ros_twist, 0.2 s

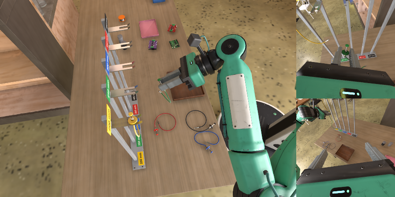R 572 -74 518, 21 83 -52, 97 -25 -1, 110. L 559 457 373, 70 52 -49, 42 -85 -30, 21. Camera 416 732 829, 30 -39 -87, -87 -49 -8

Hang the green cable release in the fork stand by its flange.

right_twist: {linear: {x: 0.000, y: 0.000, z: 0.000}, angular: {x: 0.00, y: 0.00, z: 0.00}}
right_gripper: {position: 0.110}
left_twist: {linear: {x: -0.039, y: 0.091, z: 0.112}, angular: {x: -0.50, y: -0.41, z: 0.39}}
left_gripper: {position: 0.019}
